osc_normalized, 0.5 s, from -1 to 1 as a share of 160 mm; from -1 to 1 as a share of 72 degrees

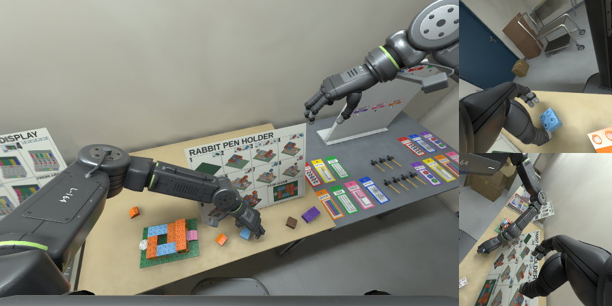R 449 -219 422, 0 0 -100, 6 100 0, 51, tips 13 8 105, 20 71 105, 6 71 105, -8 34 55, -18 33 50. L 313 -62 46, -1 1 -100, 42 91 1, 51, tips 13 -8 104, 20 -71 105, 5 -71 105, -9 -34 55, -18 -34 49. Base. Head 0 52. Camera 130 -2 702, 62 0 -79, 0 -100 0

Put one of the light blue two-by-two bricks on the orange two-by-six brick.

[0.000, 0.000, 0.000, 0.000, 0.000, 0.000, -0.28, 0.000, 0.000, 0.000, 0.000, 0.000, 0.000, 0.000, 0.000, 0.000, 0.000, 0.000, 0.000, 0.000, 0.000, 0.000, -0.011, 0.038, -0.155, -0.012, -0.011, -0.015, 0.43, 0.000, -0.088, 0.001, 0.000, 0.100, 0.000, 0.000, 0.095, 0.001, 0.000, 0.000, 0.000, 0.006, 0.006, 0.008, 0.000, 0.000, 0.000, 0.000, 0.000]
